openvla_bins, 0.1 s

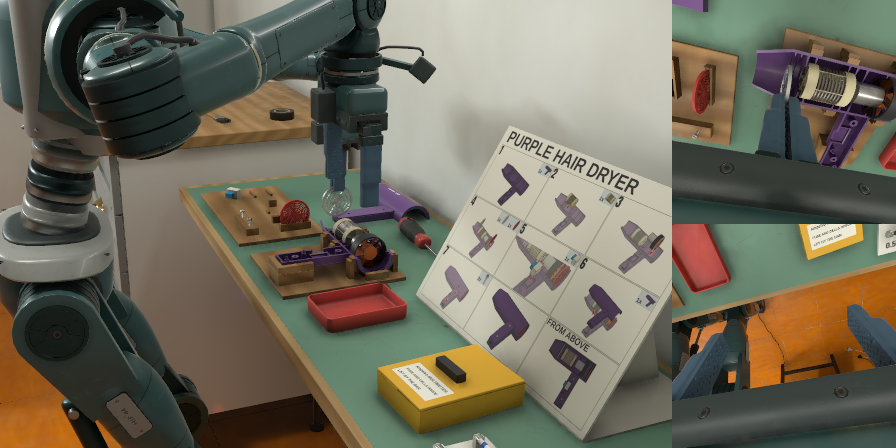R 18 -51 982, 0 94 34, 34 32 -88, 110. L 3 -72 1456, -1 94 34, 37 32 -87, 2. Base. Camera 543, 0 -94 -34

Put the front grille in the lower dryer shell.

128 128 128 128 128 128 255 129 133 128 128 128 128 0 128 128 128
